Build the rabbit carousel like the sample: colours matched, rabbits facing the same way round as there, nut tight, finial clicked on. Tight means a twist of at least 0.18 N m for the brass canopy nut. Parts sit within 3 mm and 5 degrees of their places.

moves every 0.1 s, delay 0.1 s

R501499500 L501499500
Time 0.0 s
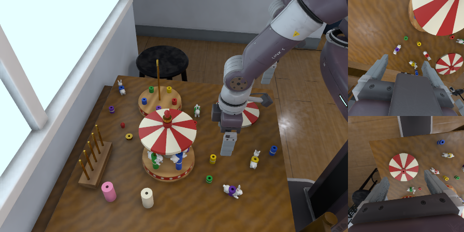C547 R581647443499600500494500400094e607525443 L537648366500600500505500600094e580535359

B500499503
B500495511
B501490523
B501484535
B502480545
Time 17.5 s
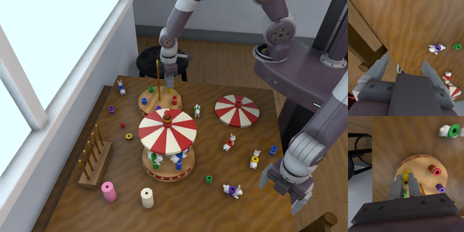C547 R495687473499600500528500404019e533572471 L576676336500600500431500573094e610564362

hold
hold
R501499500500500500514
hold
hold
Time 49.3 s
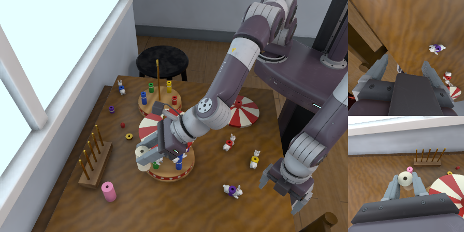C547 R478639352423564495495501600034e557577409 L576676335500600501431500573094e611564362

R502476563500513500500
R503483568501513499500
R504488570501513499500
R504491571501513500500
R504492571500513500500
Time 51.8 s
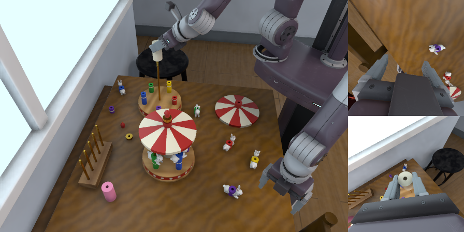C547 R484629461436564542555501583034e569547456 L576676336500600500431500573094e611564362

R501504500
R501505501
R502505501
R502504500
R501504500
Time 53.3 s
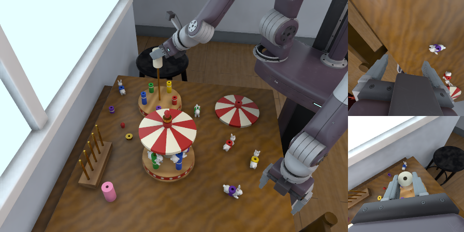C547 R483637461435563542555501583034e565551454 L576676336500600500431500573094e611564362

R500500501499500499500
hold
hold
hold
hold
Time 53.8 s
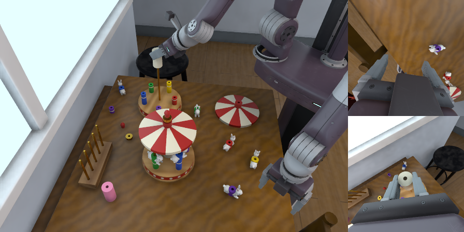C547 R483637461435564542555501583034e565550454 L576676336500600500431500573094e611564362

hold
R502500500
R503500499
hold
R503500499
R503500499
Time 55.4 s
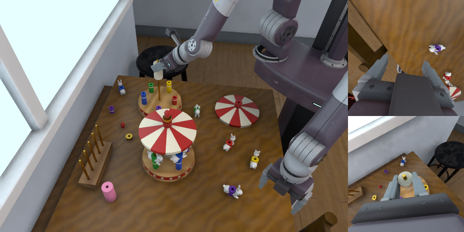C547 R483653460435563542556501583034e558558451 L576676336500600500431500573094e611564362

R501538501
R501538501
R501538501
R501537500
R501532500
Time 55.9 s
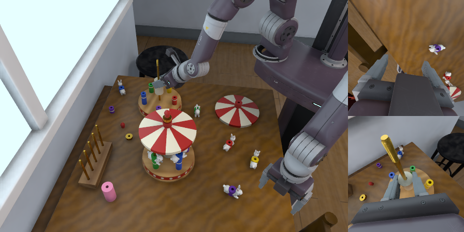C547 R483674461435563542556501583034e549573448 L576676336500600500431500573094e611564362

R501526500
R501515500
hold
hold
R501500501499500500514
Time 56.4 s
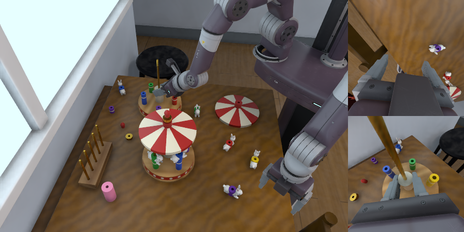C547 R483683461435563542555501583034e545583446 L576676336500600500431500573094e611564362

hold
hold
hold
R503497499
R510491494499500497500
R517484489496500494500
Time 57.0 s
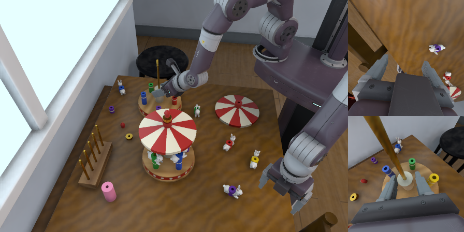C547 R483683461435564542555502583048e545582446 L576676336500600500431500573094e611564362

R520483488492500488500
R520485489489500483500
R518488490488500480500
R516489490487500480478
R515489490487500480500
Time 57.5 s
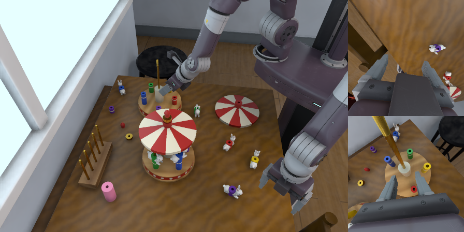C547 R492676455452582531555501583048e549567448 L576676336500600500431500573094e611564362

R514488491487501480500
R512488493487506482500
R511489495487513485500
R509491495488523488500
R507492496490531490500
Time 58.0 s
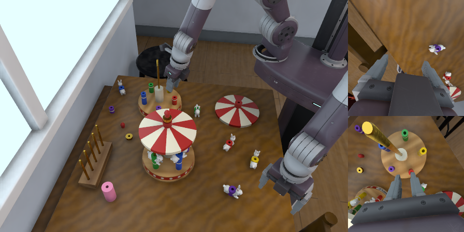C547 R498670451482598512563501578026e543554453 L575676336500600500431500573094e611564362

R504492496491536493500
R503493497492537495500
R501494497493538497500
R499494497495539498500
R497494497497540499500
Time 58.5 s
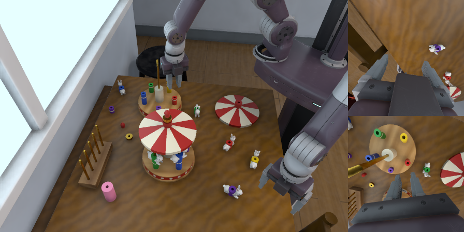C547 R500667449498600501597502525026e542554456 L576676336500600500431500573094e611564362

R497495497499540500500
R497496497500539500500
R497496496500540500500
R497496497500540499500
R497496497500540499500
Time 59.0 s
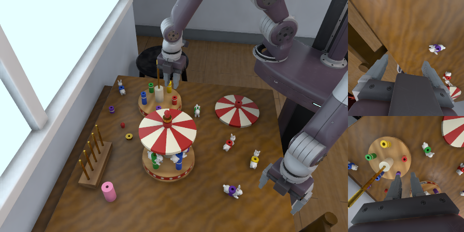C547 R498664447499600499589501454026e542553456 L576676336500600500431500573094e611564362

R496497497500540500500
R496497496500540500500
R497497496500540500500
R496496496500540500500
R496497497499540500500
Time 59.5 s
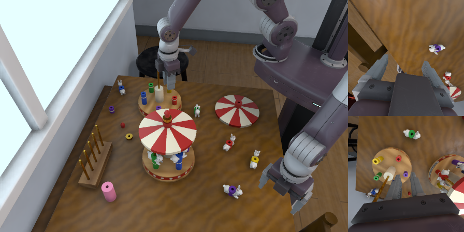C547 R495663445499600499535499406026e541554455 L576676336500600500431500573094e611564362

R496497497499540500500
R497497496500540500500
R497497496500540500500
R496497496500540500500
R496497497500540500500
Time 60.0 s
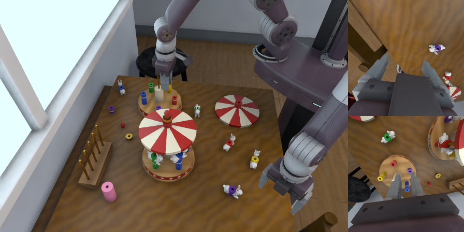C547 R493662443499600499463499407026e541555454 L576676336500600500431500573094e611564362

R497497497500540500500
R497497496500541500500
R496497496500540500500
R496497496499540500500
R496497496499540500500
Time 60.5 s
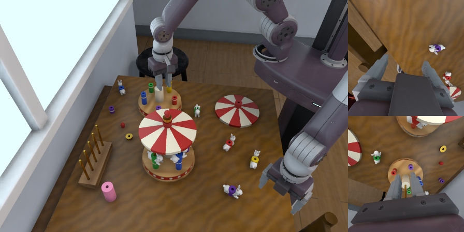C547 R490661441499600499410499456026e540556453 L576676336500600500431500573094e611564362

R496498497500540500500
R496498496499540500500
R496497495497540501500
R496497495495539502500
R495497495494538503500
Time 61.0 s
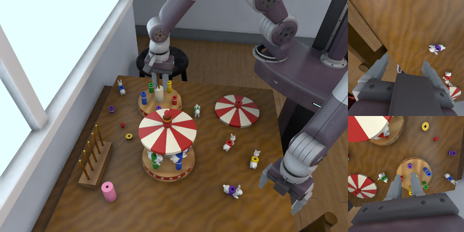C547 R488660439498600497404499528026e539557453 L576676336500600500431500573094e611564362

R494497495493538504500
R491496493493536506500
R486495488490524510500
R481494484487511515500
R479492483486504517500
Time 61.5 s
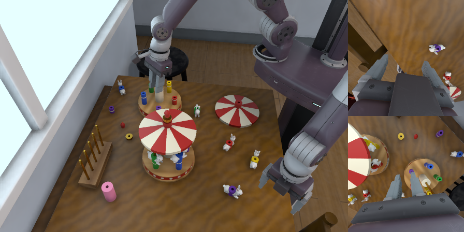C547 R482659435485598487438500578026e541555454 L576676336500600500431500573094e611564362

R479491483487501518500
R476491482489500517500
R469490478490499515500
R461491471492499511500
R453492464
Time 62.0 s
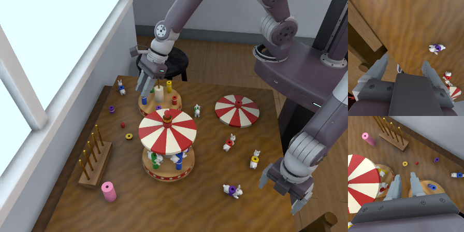C547 R469655425457585468441500581026e541557454 L576676336500600500431500573094e611564362

R449498460
R450507461
R459514468
R471518477
R484515486
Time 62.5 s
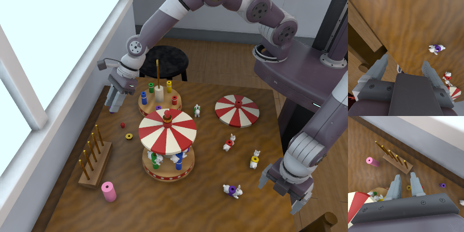C547 R445657406455582465441501581026e527573445 L575676336500600500431500573094e611564362

R494507494
hold
hold
hold
hold
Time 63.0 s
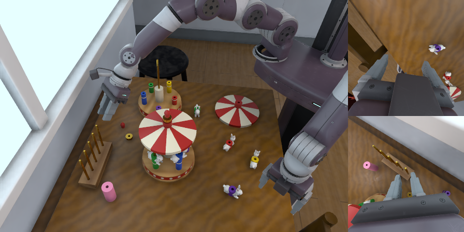C547 R440661403454581465441501580026e524580443 L576676336500600500431500573094e611564362

hold
R502499499
hold
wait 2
R494511495
R487523491
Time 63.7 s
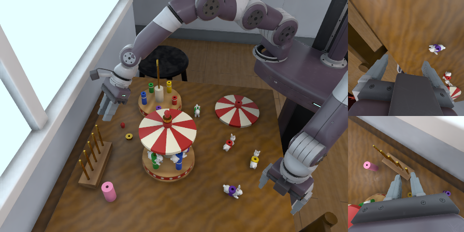C547 R440661403454581465440501580026e524580443 L576676336500600500431500573094e611564362

R485527489
R487522490500500501500
R493512494
hold
R501497500
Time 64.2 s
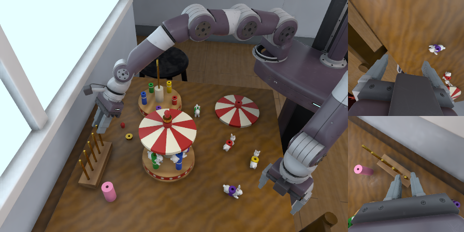C547 R434673398454582465440500580026e519596440 L575676336500600500431500573094e611564362

hold
R501499500500500500474
hold
hold
hold
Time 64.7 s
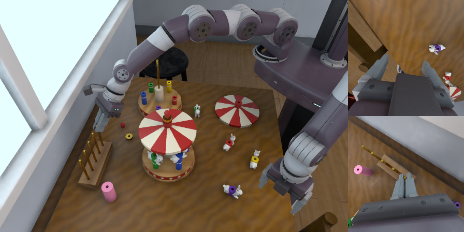C547 R433673398454581465440500580007e519596440 L576676336500600500431500573094e611564362

hold
hold
R501483500
R501466501
R502449502
R504444505500501500500
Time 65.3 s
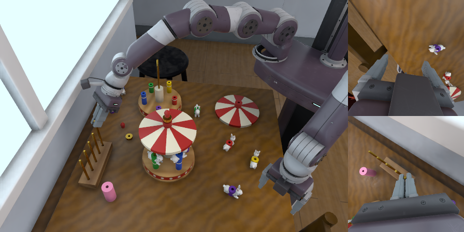C547 R433664398453581465440500580007e520592440 L575676336501600500431500573094e611564362

R510451515500502500500
R516464527500503500500
R523477540500505500500
R528486550501507500500
R532494555501508499500
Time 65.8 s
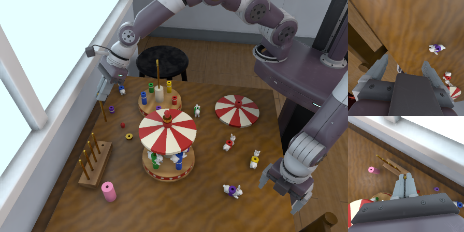C547 R441645411451581468446500584007e528571447 L576676336501600501431500573094e611564362

R533499557500508499500
R533502558500508499500
R533503559501508499500
R533504559501509499500
R534504559501509499500e519486524
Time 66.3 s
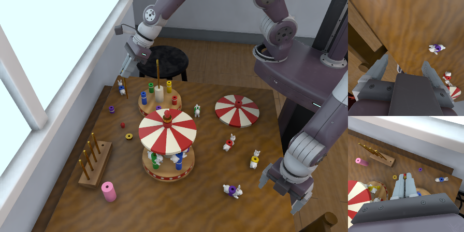C547 R457644441447581475458500591007e540555460 L576676336501600501431500573094e611564362

R534504559501508499500e519487523
R533505557501508499500
R530509551500506500500
R526513542500504500500
R517519525
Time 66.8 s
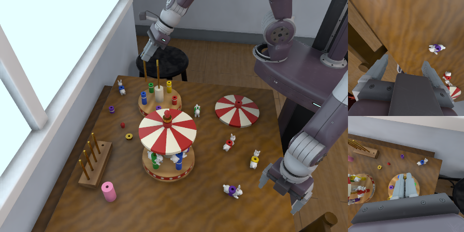C547 R472648469444581482470501595007e551550472 L576676336500600500431500573094e611564362

R507522509501501499500
R502516502
hold
hold
hold
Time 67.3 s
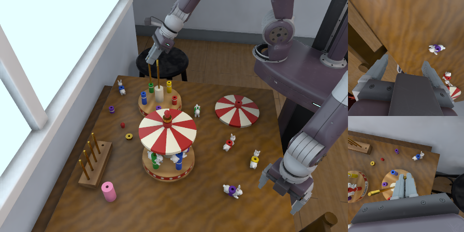C547 R474655473444582483471500596007e550555475 L575676336501600500431500573094e611564362

hold
hold
R501500499
R501501499
R501503500
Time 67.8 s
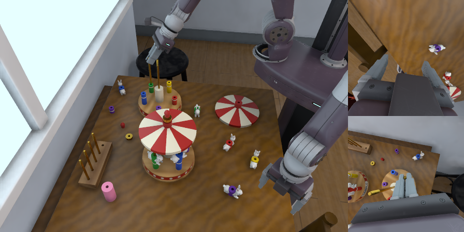C547 R475655473444581483472500596007e550555475 L575676336500600500431500573094e611564362

R502504500
R502504500
R501503500
R501504500
R501504500
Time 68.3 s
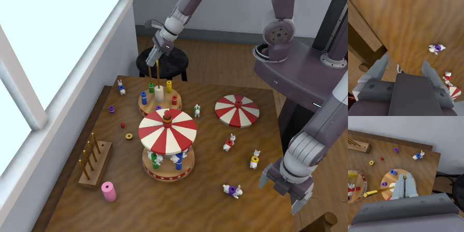C547 R474658473444581483471500596007e549557475 L576676336500600500431500573094e611564362

R502504500
R502504500
R502504500
R501504500
R501504500
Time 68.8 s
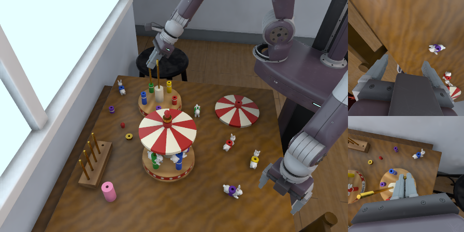C547 R475661473444581483471500596007e549559475 L576676336500600500431500573094e611564362

R501504500
R501503500
R502503500
R502504500
R502504500
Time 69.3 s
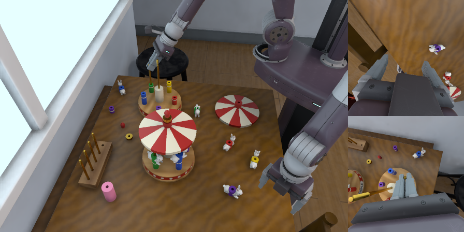C547 R474664473444581483471500596007e548561475 L576676336500600500431500573094e611564362

R501504500
R501504499
R502504499
R502503500
R502502500
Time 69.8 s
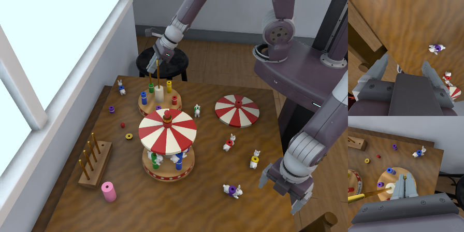C547 R474666473444581484472500596007e547564475 L575676336500600500431500573094e611564362

R501501500
hold
hold
R501500500500500500513
hold
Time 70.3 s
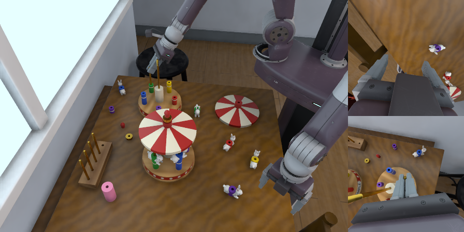C547 R474667473444581483471500596007e547564475 L576676336500600500431500573094e611564362

hold
hold
R503496500
R510485503
R519474504
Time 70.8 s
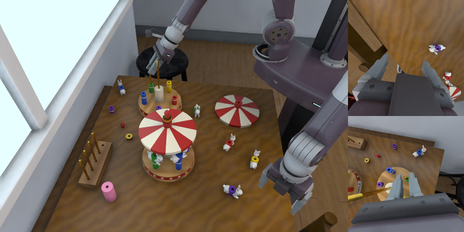C547 R475667473444581483471500596020e547564475 L575676336500600500431500573094e611564362

R529474499501494498500
R536483492502487494525
R539498484504479490500
R538511478507472488500
R537518476509469487500
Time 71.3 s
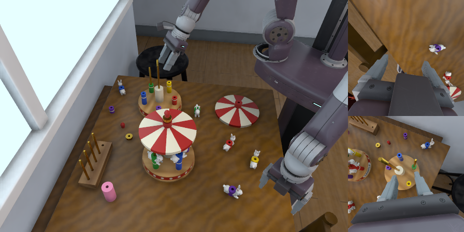C547 R491659470456587477451499587045e555552475 L576676336500600500431500573094e611564362

R537520476510468488500
R536521477511468489500
R536520478512469490500
R535519479513469492500
R533519479513469494500
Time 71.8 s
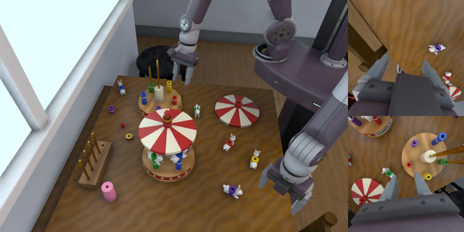C547 R509670457488597481412499547045e548552469 L576676336500600500431500573094e611564362

R532519480514470496500
R531519481513473497500
R524519484508481498500
R517518489504491499500
R509512495501497500500
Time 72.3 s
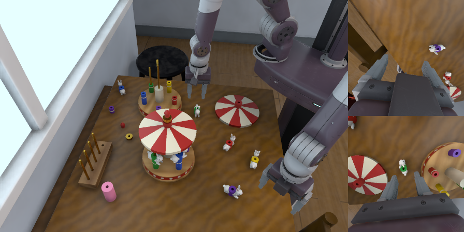C547 R524681447499600499400499504045e542556454 L576676336500600500431500573094e611564362

hold
hold
R501498501500500500500
hold
R501499500
